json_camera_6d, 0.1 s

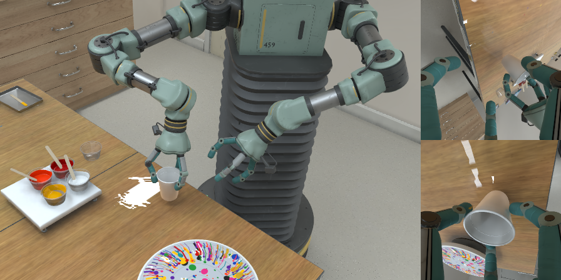R -114 109 1268, -13 93 35, 98 7 18, 63, tips 0 -39 146, 34 19 146, -34 20 147. L 35 85 1286, -70 64 31, -18 26 -95, 99, tips 0 58 147, 50 -29 147, -50 -29 147. Camera 935, 5 -81 -59
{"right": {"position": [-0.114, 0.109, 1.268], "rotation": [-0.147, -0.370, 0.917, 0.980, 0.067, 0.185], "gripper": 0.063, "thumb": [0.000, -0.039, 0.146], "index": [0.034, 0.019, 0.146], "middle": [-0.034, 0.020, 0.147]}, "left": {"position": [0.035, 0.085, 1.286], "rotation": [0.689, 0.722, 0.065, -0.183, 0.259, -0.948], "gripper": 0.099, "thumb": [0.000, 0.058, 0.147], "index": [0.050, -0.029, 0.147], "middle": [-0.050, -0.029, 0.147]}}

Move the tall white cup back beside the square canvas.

{"right": {"position": [-0.138, 0.118, 1.254], "rotation": [-0.141, -0.374, 0.917, 0.980, 0.078, 0.182], "gripper": 0.048, "thumb": [0.000, -0.035, 0.146], "index": [0.029, 0.016, 0.146], "middle": [-0.029, 0.016, 0.146]}, "left": {"position": [0.035, 0.085, 1.286], "rotation": [0.689, 0.722, 0.065, -0.183, 0.259, -0.948], "gripper": 0.100, "thumb": [0.000, 0.058, 0.147], "index": [0.050, -0.028, 0.147], "middle": [-0.050, -0.029, 0.147]}}
